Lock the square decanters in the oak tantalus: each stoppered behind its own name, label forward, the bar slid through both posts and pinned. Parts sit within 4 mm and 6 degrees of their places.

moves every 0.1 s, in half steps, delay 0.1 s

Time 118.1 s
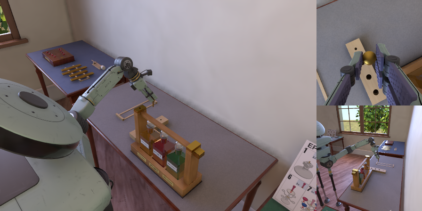C535 R489669516552584514525501403020e408656442

R467418444e472462475
R468420443e473462473
R470434439e469470471
R470448433e462480468
R470468428e455494467
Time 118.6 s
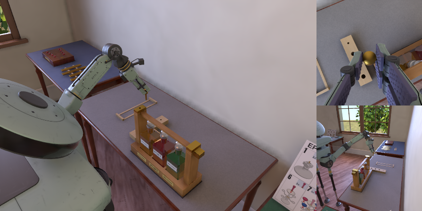C535 R481647500552584514525501403020e400646434

R472486429e452502466
R480506446
R488516467
R496512483
hold
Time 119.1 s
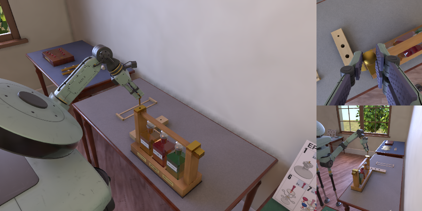C535 R475645484552584514525501403020e388647426

R500500500
R499500502501500498500
hold
hold
hold
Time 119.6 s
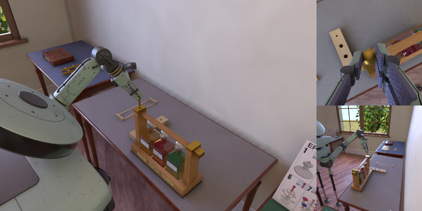C535 R475645483553584513524500403020e388648426

R501504498499500502500
R501508498
R502510501
R499510502498500499500
R500510500
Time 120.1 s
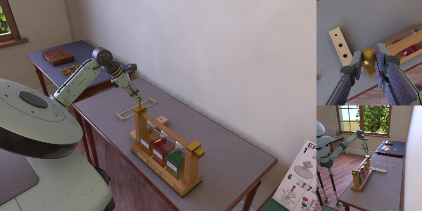C535 R475647483553584513524500403020e388648426

R500510500
R500510500
R500510500
R500512500
R500510500
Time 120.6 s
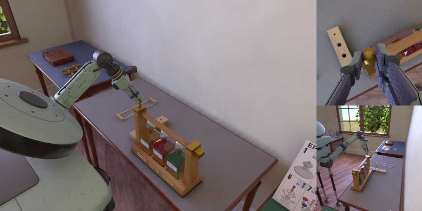C535 R475650483553584513524499403020e387650427

R500510500
R500510500
R500510500
R500510500
R500510500
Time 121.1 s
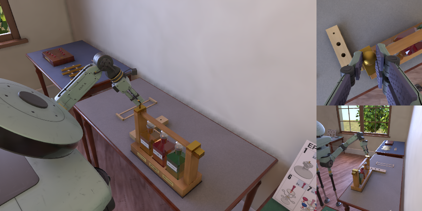C535 R475653483553584513524499403020e386652426

R500510500
R500510500
R500508500
R500510500
R500510500
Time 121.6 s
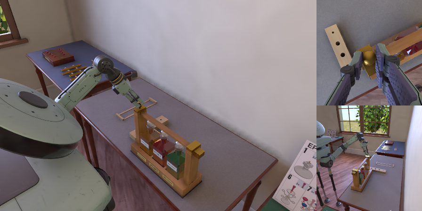C535 R475656483553584513524499403020e385654426

R500510500
R500510500e495500496
R498510499
R498510499
R500506500
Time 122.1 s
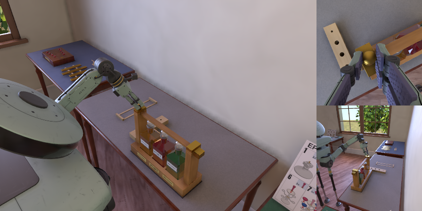C535 R475658483553584513524499403020e384655426

R500500500
hold
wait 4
R500500500500500500519
hold
hold
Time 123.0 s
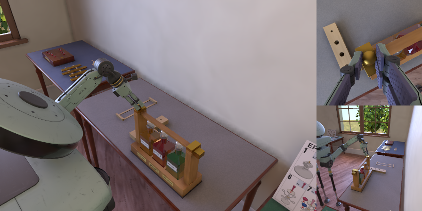C535 R475659483553584513524499403023e384656426

hold
hold
hold
hold
R494482499
R485456495500500500508
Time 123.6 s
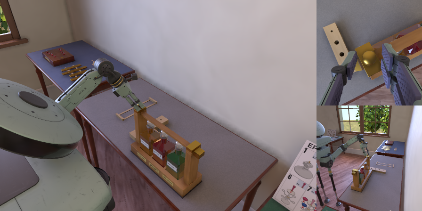C535 R475659483553584513524499403040e384656426

R469438491
R453428488500500500521
R443432486e487458470
R435436485500500500518e479444454
R439446484e483456460
